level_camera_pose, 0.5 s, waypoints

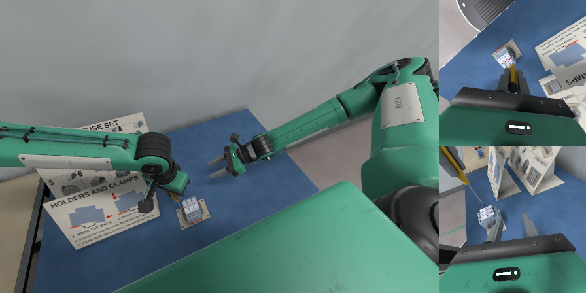R -28 572 358, -85 50 -13, -15 1 99, 44. L -139 502 226, 0 100 1, -94 0 34, 17. Base. Camera 724, 0 77 64, 100 0 0
R493643339415550487485501599044 L465626307500600501406500534017 B500500500

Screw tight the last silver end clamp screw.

L466621307498600500426499433000
